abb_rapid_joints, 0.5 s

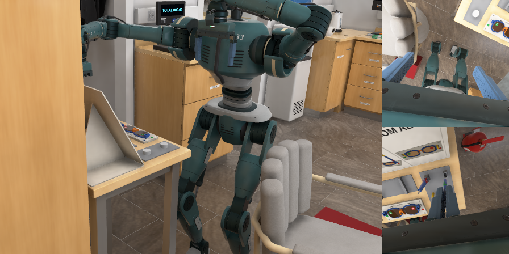R joints 99 57 -97 83 -85 92 -145, 511 -367 132, 0 0 -100, -17 -99 1, 5. L joints 121 32 -85 107 -58 101 -100, 353 91 305, 0 0 -100, 0 -100 0, 110. Torso joints 387. Base. Camera 1508 705 564, -80 -48 -36, -53 85 5
T_ROB_R: MoveAbsJ [99.4,57.1,-96.8,83.0,-85.3,91.9,-144.6], vmax, fine, tool0;
T_ROB_R: g_MoveTo 4.8;
T_ROB_L: MoveAbsJ [120.9,31.9,-85.4,107.2,-58.2,101.2,-100.4], vmax, fine, tool0;
T_ROB_L: g_MoveTo 110.0;
Set_torso [386.9];
Set_base [0.0,0.0,0.0];

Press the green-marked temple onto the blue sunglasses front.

T_ROB_R: MoveAbsJ [105.5,52.2,-95.9,88.4,-80.8,97.1,-134.0], vmax, fine, tool0;
T_ROB_R: g_MoveTo 0.0;
Set_base [-0.1,0.0,0.0];
